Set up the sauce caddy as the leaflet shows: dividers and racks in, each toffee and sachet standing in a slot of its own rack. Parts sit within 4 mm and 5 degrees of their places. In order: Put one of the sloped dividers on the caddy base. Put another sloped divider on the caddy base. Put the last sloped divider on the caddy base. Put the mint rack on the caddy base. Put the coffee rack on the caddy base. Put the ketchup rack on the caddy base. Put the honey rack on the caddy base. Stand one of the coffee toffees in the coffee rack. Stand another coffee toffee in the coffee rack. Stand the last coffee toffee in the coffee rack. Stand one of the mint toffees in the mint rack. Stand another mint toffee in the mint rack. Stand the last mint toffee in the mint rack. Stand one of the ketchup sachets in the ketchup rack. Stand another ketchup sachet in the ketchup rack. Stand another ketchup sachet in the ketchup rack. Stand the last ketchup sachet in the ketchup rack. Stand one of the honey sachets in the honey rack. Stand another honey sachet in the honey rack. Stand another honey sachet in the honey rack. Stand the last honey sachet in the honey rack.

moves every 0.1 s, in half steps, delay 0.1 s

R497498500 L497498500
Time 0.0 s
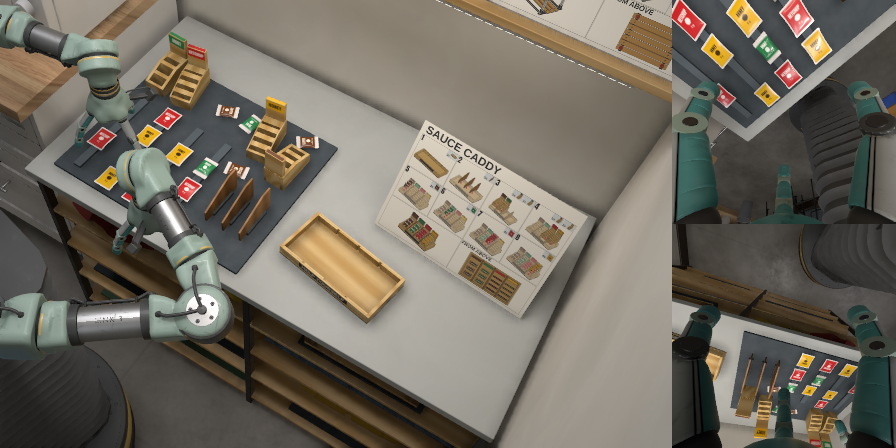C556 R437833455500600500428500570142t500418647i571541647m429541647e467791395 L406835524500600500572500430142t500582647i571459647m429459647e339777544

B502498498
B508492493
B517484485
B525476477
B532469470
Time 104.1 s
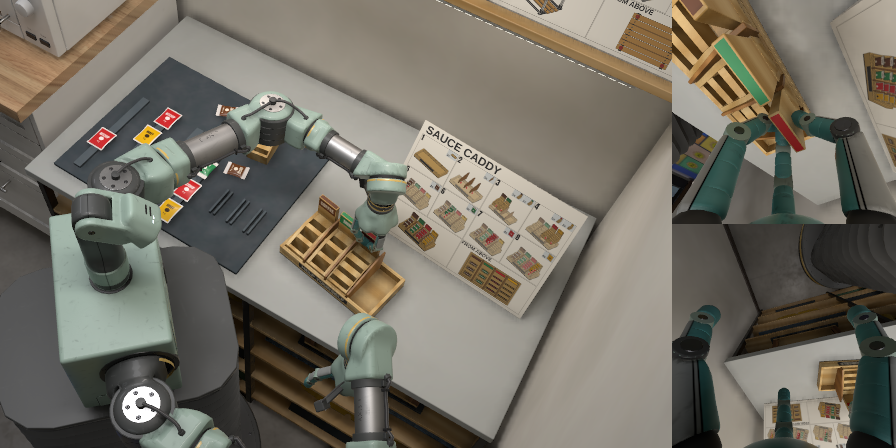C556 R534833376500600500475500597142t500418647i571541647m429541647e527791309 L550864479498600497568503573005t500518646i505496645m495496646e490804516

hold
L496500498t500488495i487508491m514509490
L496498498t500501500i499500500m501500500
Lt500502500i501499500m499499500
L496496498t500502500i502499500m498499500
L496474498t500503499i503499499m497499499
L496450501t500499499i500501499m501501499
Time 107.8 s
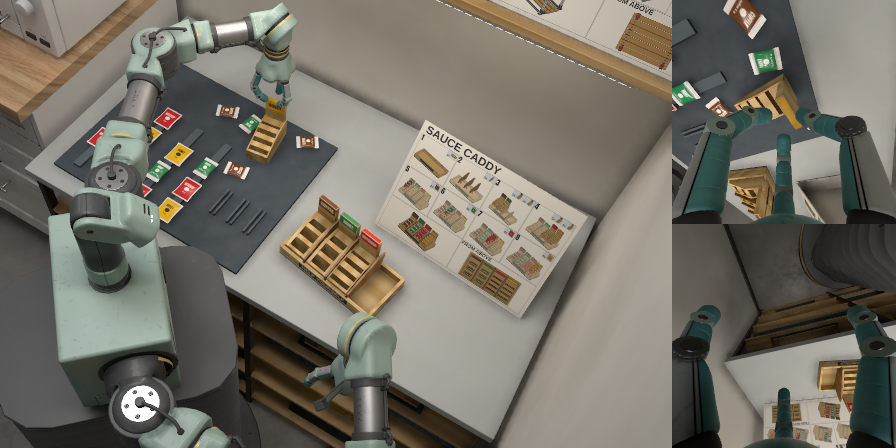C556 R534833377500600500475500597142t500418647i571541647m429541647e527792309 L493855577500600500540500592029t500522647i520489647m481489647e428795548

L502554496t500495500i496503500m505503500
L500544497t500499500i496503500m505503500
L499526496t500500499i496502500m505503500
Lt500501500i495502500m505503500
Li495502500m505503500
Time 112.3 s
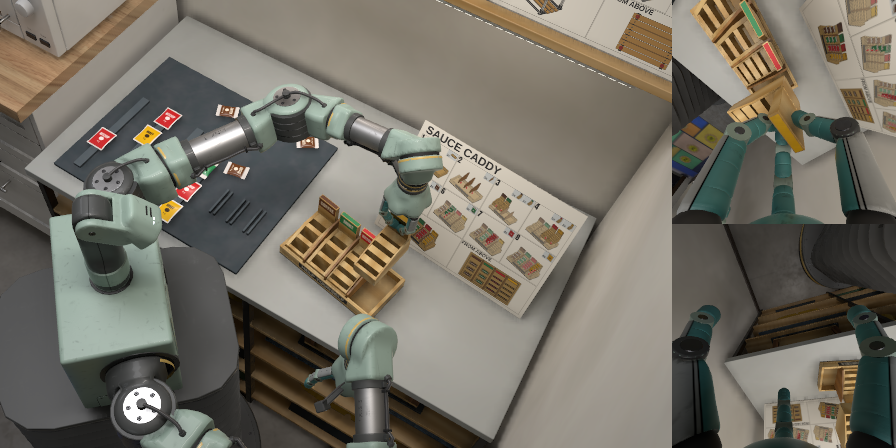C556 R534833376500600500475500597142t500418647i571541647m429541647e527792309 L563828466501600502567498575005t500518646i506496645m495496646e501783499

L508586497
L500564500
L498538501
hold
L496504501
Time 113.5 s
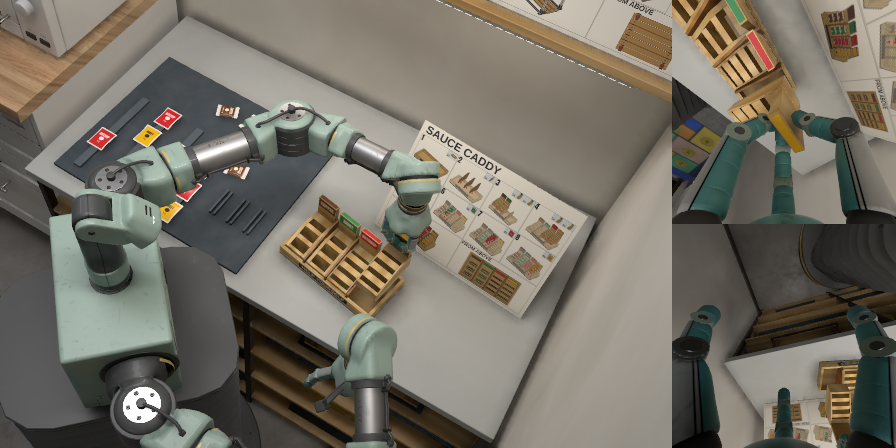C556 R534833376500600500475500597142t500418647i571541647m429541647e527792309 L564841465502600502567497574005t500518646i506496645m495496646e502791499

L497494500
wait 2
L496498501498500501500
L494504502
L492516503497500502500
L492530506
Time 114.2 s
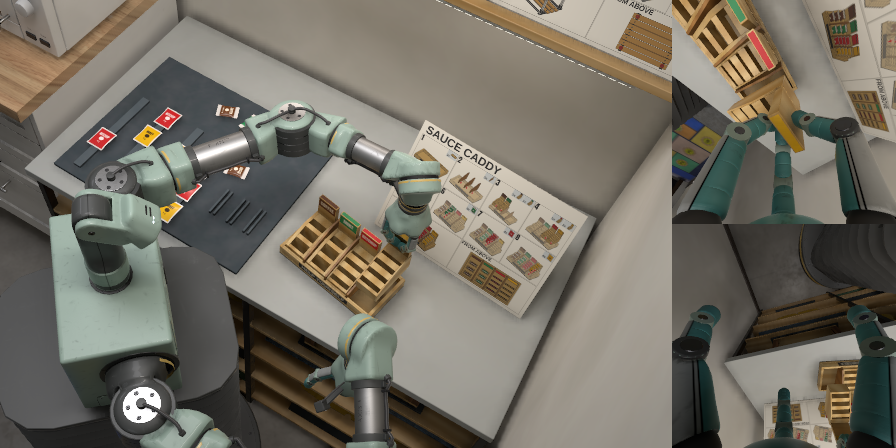C556 R534833376500600500475500597142t500418647i571541647m429541647e527792309 L564842465501600501567498574005t500518646i506496645m495496646e501792499

L491544507498498501500
L491554507
L488558507
L486556508
L486550505
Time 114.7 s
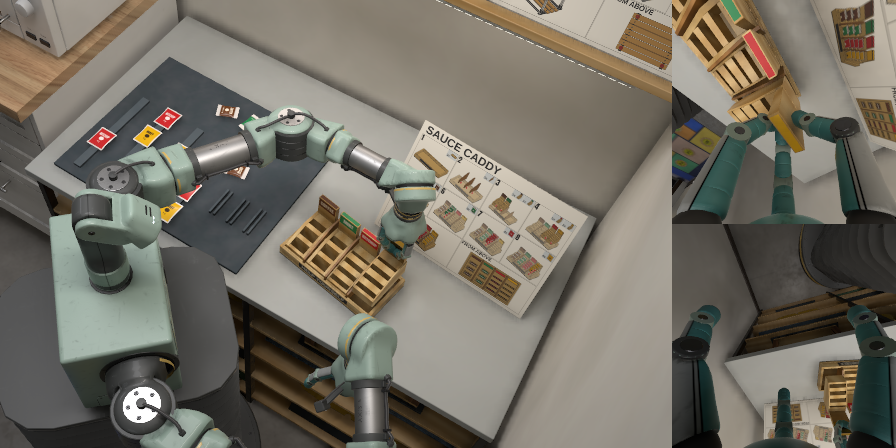C556 R534833376500600500475500597142t500418647i571541647m429541647e527792309 L562852466501600501566499575005t500518646i506496645m495496646e500799501

L490542503
L492532499498500501500
L494524499495500504500
L500524503492500506500
L505528506489500509500
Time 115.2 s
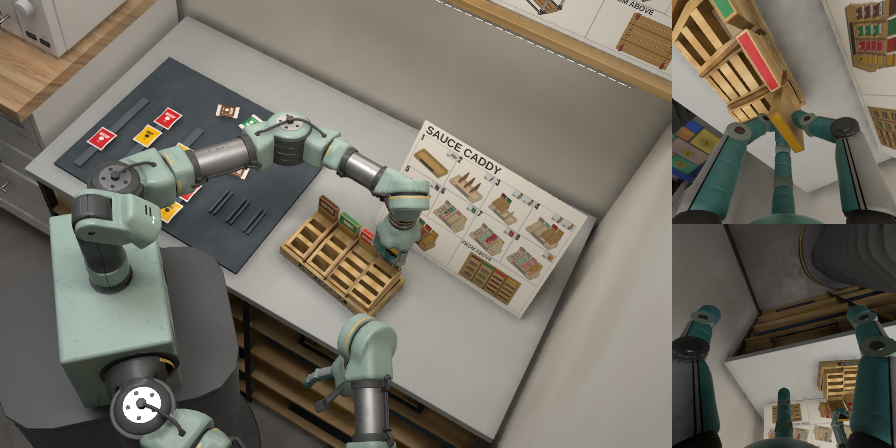C556 R534833376500600500475500597142t500418647i571541647m429541647e527792309 L561859467499600499566501575005t500518646i506496645m496496646e500803502

L506530508
L505526506
L501516504
hold
hold
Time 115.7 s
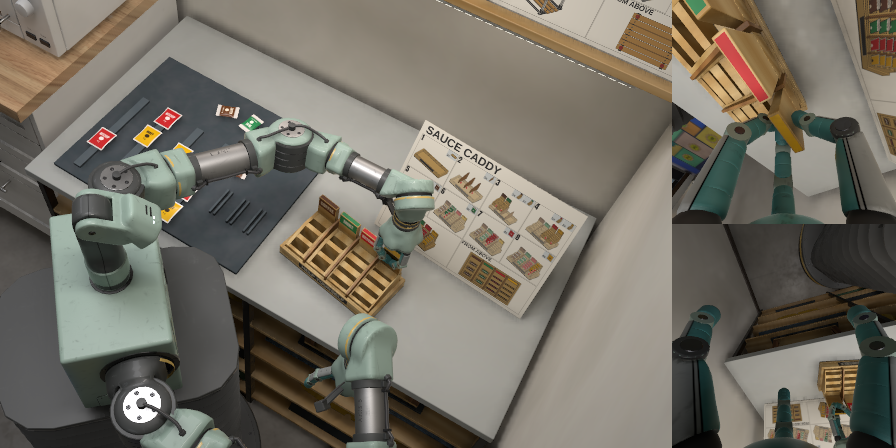C556 R534833376500600500475500597142t500418647i571541647m429541647e527792309 L563864468496600495566506575005t500518646i506496645m496496646e500806500

hold
Lt500483492i480512485m520513484
L497496500t500494498i493504496m508505496
Lt500501500i501500500m499500500
L497492500t500502500i502499500m498499500
L497472500t500503499i502499499m497499499
L497448500t500503499i503498499m497498499
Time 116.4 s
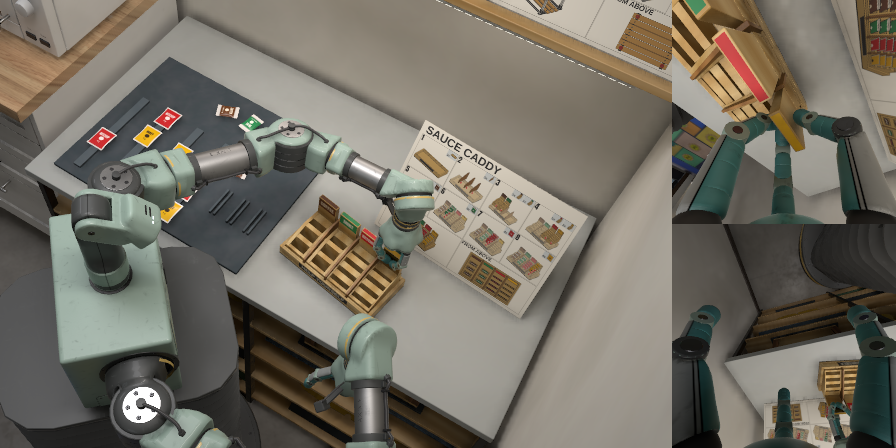C556 R534833376500600500475500597142t500418647i571541647m429541647e527792309 L563864467496600495566506575011t500521646i508494646m493494647e500806500

L497426500t500512500i514493501m483491500
L496420501t500510500i514493501
L496438501t500505501i512494501m487494501
Lt500498500
Lt500496500m498500500
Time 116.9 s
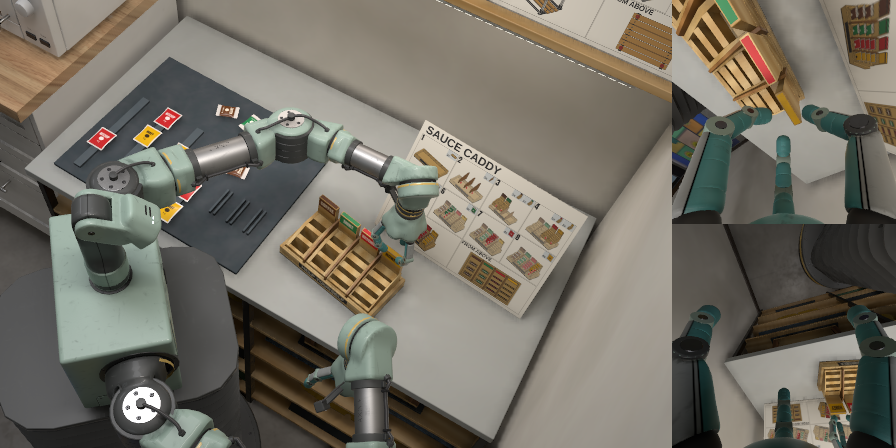C556 R534833376500600500475500597142t500418647i571541647m429541647e527792309 L563852467496600495566506575039t500530647i522487646m477486647e501798501

Lt500497500
hold
hold
B500500503
B499501513
B497503528
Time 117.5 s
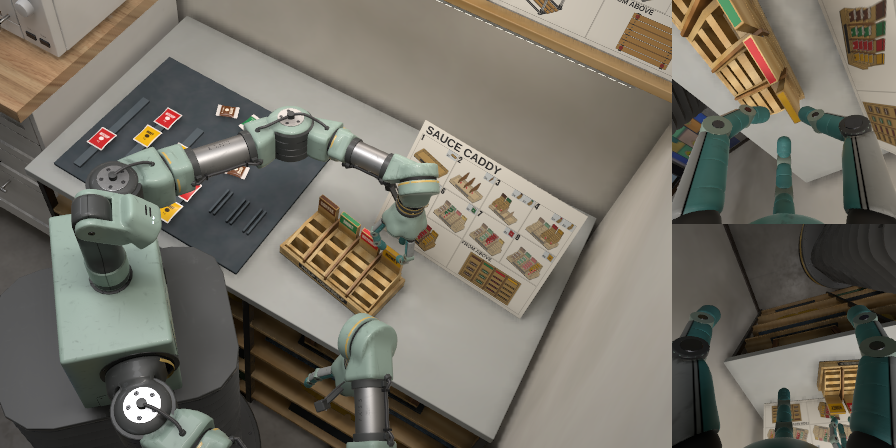C556 R534833378500600500474500597142t500418647i571541647m429541647e528792310 L562851469496600495565506576038t500527646i523486647m477487647e499798502

B495505543
B494507556
L494496505 B493508565
B492509572
B492509575
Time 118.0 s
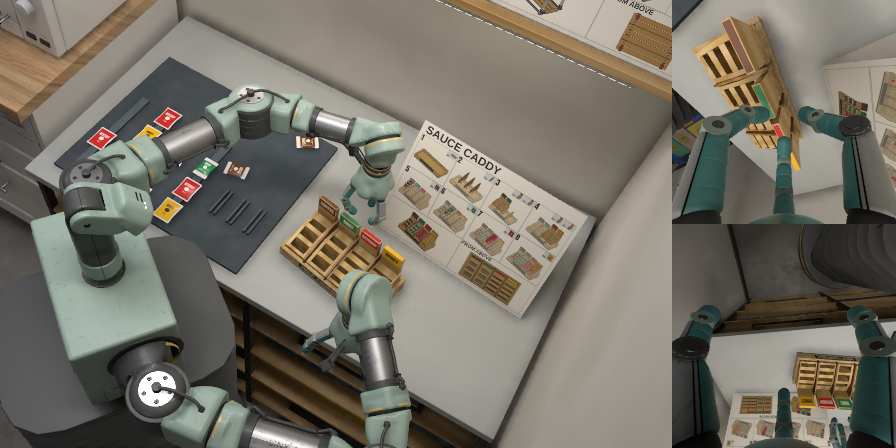C556 R532833404500600500455500589142t500418647i571541647m429541647e541792336 L541851499497600495548506587038t500527646i523486647m477487647e473798518

B492509575
B492508571
B493508565
B494506555
B496505543
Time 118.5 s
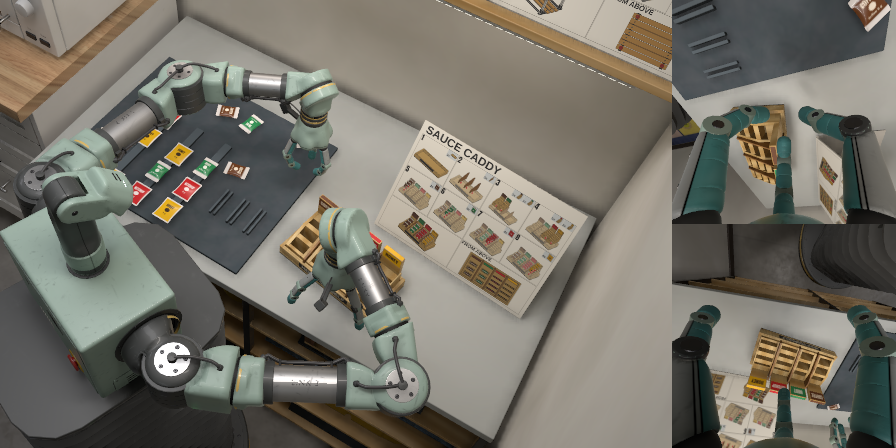C556 R524833433500600500435500576142t500418647i571541647m429541647e549792369 L509851527499600494526506597038t500527646i523486647m477487647e439798529

B497503528
B499502513
hold
hold
hold
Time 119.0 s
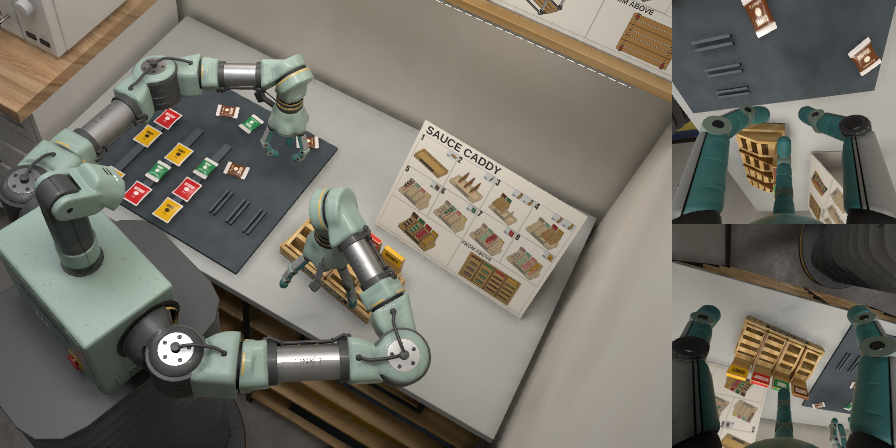C556 R522833439500600500431500572142t500418647i571541647m429541647e549792377 L502851532499600494520506598038t500527646i523486647m477487647e431798530

hold
hold
L481504515501512492500t500503500i503498500m497498500
L466512534501524482500t500512500i511494500m490494500
L437526569501548466500m490494500
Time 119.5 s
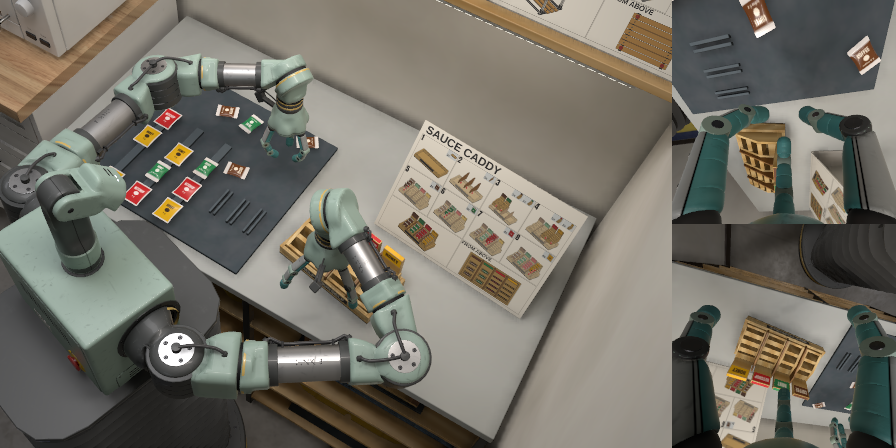C556 R522833438500600500431500572142t500418647i571541647m429541647e549792377 L500852534502600495525505597045t500531647i526485647m474485647e428799532

L411536597504566454500
L392544619512580443500
L381548627518586438500
L381548630527586434500
L381548630534584433500
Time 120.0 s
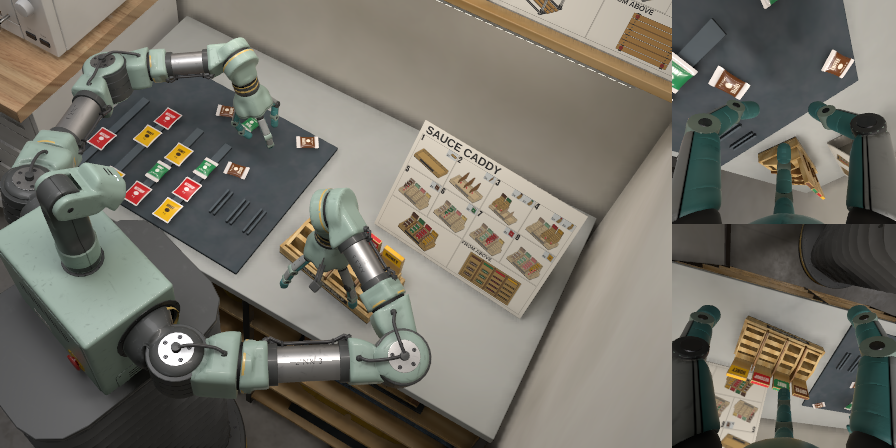C556 R521833439500600500431500572142t500418647i571541647m429541647e549792376 L483860555534594491567483572062t500539646i534480647m466481647e395810542

L387546623539576437500
L395542616543570441500
L404540607544562446500
L410538600546554449500
L414536595546548452500
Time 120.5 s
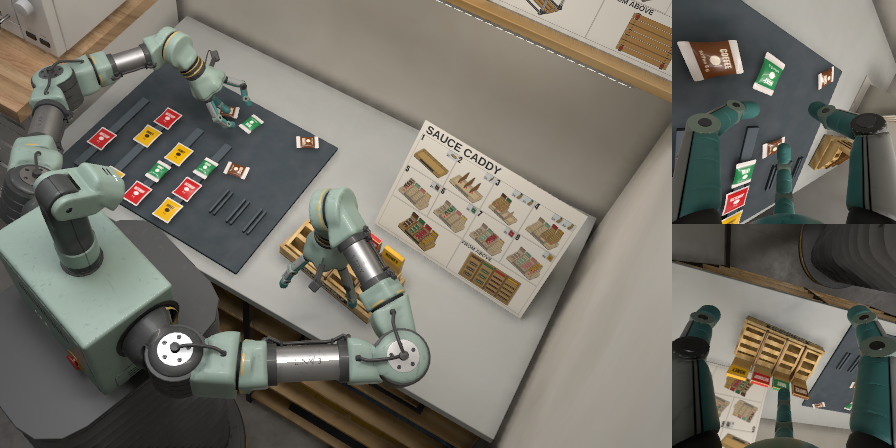C556 R521833439500600500431500572142t500418647i571541647m429541647e549792377 L464869578564576490576440527062t500539646i534480647m466480647e371820540

L422532586544542456500
L432528575541536461500
L452520552532526470500
L472510529
hold
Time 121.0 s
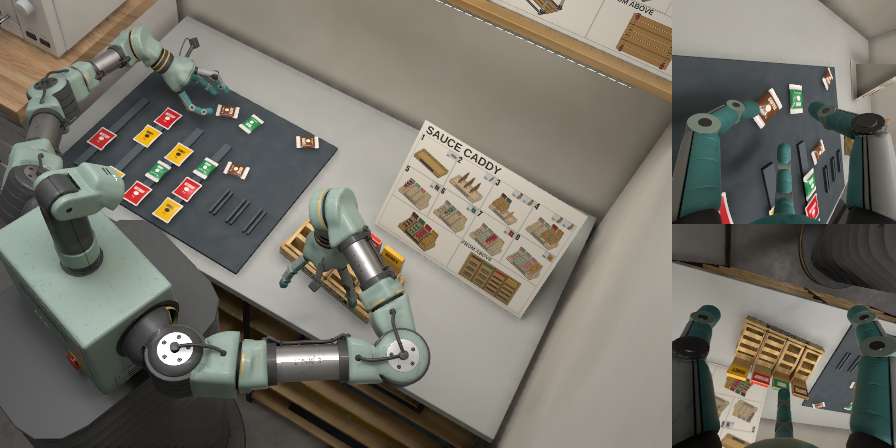C556 R521833439500600500431500572142t500418647i571541647m429541647e549792377 L453874593579561490560421495062t500539646i534480647m466480647e371826538

hold
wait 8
R499496496
hold
hold
L505506496
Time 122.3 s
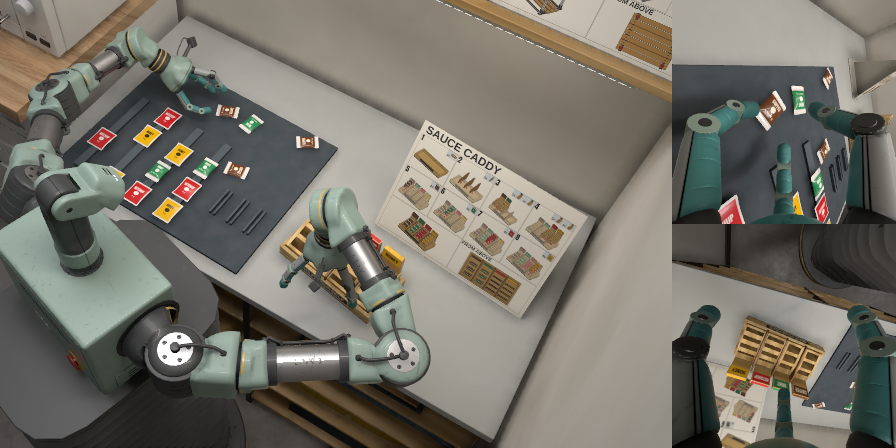C556 R521833438500600500431500572142t500418647i571541647m429541647e549792376 L453874593579560490560420493062t500539646i534480647m466480647e371826538

R499498496 L514514495
L525530493500502500500
L534538491
L535542493
L531536494501502502500t500496500i496502500m504502500
